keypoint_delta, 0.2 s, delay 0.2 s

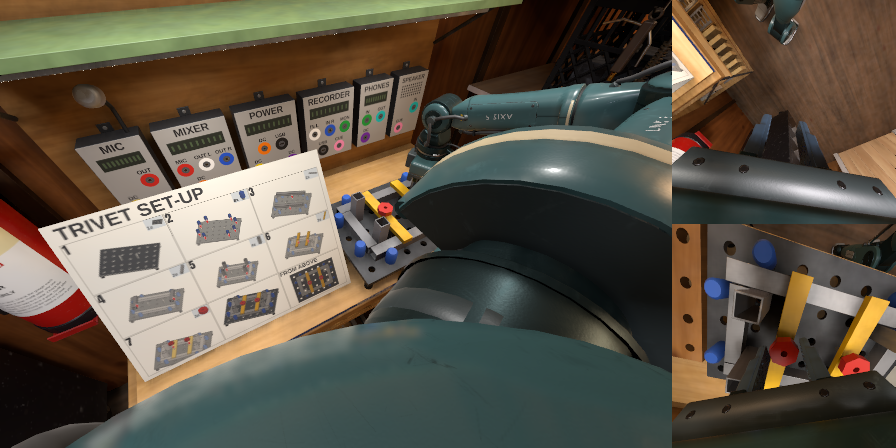R 207 446 499, 0 100 0, -54 0 -84, 43. L -386 332 -151, 0 100 1, -25 1 -97, 36. Base. Head -49 48. Camera 549, 0 74 67, 100 0 0

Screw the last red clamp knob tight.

R500500500469499509532499489 L500500500 B500500500
